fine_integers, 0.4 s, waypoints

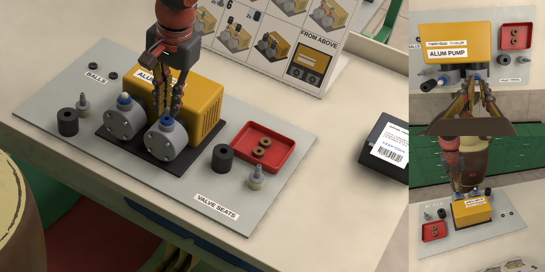R 489 -157 966, 0 1 -100, 5 -100 -1, 13. Camera -322 -680 1880, 61 33 -72, 55 -83 9
48850,-15703,96599,-31355,-817,0,1340

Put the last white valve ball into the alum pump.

48836,-15593,95953,-31394,-829,51,751
